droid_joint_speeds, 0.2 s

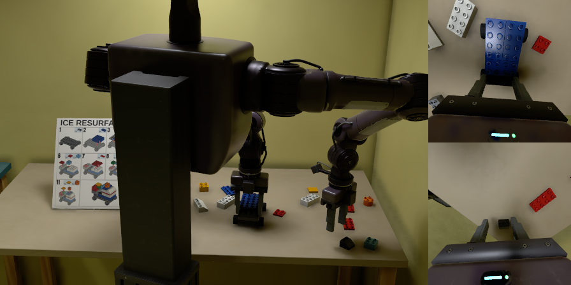R joints 84 65 -121 107 -56 -12 -119, 376 -316 65, 0 0 -100, 93 -37 0, 50. L joints 74 2 -110 82 -67 -13 4, 380 -49 50, 0 0 -100, 24 -97 0, 57. Torso joints 814. Base. Camera -1030 -530 852, 86 36 -36, 39 -92 0

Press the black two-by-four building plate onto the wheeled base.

[0.00, -0.01, 0.00, -0.01, 0.00, 0.01, 0.00, 0.55, -0.01, 0.00, -0.01, -0.02, 0.02, 0.00, -0.02, 0.60, -0.002, 0.000, 0.000, 0.00]
